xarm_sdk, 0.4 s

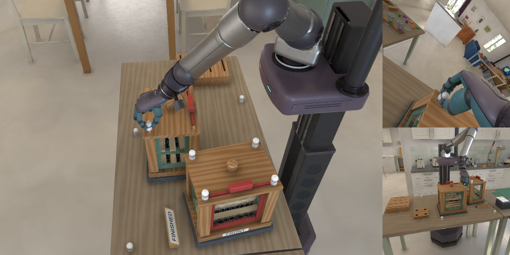R 533 63 1107, 7 -4 -100, 100 0 7, 10, tips 15 33 124, 24 57 125, 7 58 125, -10 43 56, -22 42 51. Base. Camera 478 871 1915, -7 -69 -72, -99 11 0
arm.set_servo_cartesian([532.7, 62.8, 1107.0, 176.1, 2.5, 89.6])
arm.set_gripper_position(89)
arm.move_thumb(15.1, 32.6, 124.0)
arm.move_index(24.0, 56.8, 124.9)
arm.move_middle(6.9, 58.4, 125.1)
arm.move_ring(-10.3, 42.8, 56.0)
arm.move_little(-22.0, 41.8, 51.0)
base.move(0.0, 0.0, 0.0)

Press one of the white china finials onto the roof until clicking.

arm.set_servo_cartesian([532.7, 62.5, 1096.7, 176.1, 2.5, 89.6])
arm.set_gripper_position(0)
arm.move_thumb(16.4, 48.6, 119.0)
arm.move_index(22.4, 49.6, 122.2)
arm.move_middle(6.0, 48.7, 120.4)
arm.move_ring(-10.7, 42.4, 55.8)
arm.move_little(-21.6, 41.8, 50.9)
base.move(-0.1, -0.1, 0.0)
